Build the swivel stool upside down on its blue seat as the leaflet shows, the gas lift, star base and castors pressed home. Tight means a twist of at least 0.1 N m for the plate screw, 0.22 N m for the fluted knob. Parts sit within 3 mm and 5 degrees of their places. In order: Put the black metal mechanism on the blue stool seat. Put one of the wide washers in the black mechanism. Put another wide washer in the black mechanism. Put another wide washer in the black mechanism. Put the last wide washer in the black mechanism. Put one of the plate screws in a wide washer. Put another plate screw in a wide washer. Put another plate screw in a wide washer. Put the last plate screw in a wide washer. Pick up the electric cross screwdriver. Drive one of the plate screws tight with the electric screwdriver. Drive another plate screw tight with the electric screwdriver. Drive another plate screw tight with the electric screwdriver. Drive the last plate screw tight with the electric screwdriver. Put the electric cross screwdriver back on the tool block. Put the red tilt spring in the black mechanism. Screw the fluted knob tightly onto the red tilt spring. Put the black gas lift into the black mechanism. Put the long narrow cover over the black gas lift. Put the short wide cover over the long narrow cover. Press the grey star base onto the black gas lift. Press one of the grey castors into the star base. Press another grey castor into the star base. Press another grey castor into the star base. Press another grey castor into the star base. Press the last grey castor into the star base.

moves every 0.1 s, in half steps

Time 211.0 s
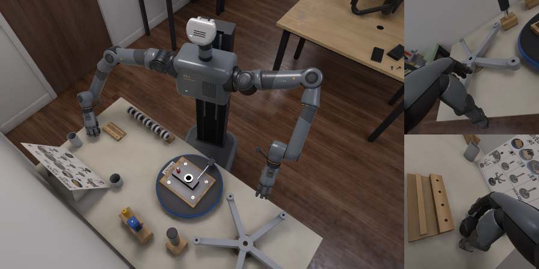C558 R327873501499600501512501401057t517509624i527583625m506583625r484583621e378762546 L571831388500600501532499595096t517513622i529394623m506393625r482393621e617726467

Rt500504500i500495500m500495500r500495500
Rt500504500i500495500m500495500r500495500
Rt500504500i500495500m500495500r500495500
Rt500504500i500495500m500495500r500495500
Rt500504500i500495500m500495500r500495500
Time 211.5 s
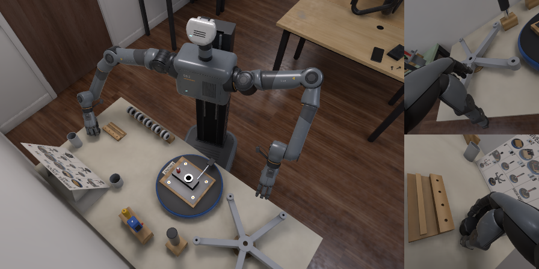C558 R327873501499600501512501401044t517515624i526576625m506576625r485576621e378762546 L571831388500600501532499595096t517513622i529394623m506393625r482393621e617726467

Rt500504500i499495500m500495500r500494500
Rt500504500i499495500m500495500r501494500
Rt500500499i499495500m500500499r501494500
Rt500501500i500499500m500499500r500495500
Rt501511498i500495499m500497499
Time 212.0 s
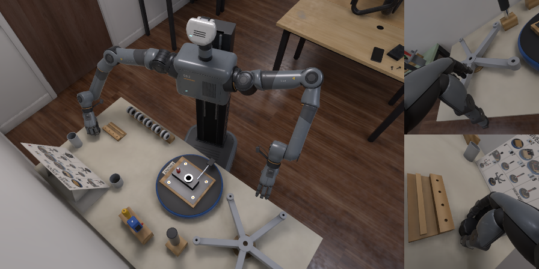C558 R327873501499600501512501401040t517515624i526571625m506573624r486568621e378762546 L571831388500600501532499595096t517513622i529394623m506393625r482393621e617726467

Rt501522497i499491498m500494499
Rt501521496
Ri499489497m500492498r500499500
hold
hold
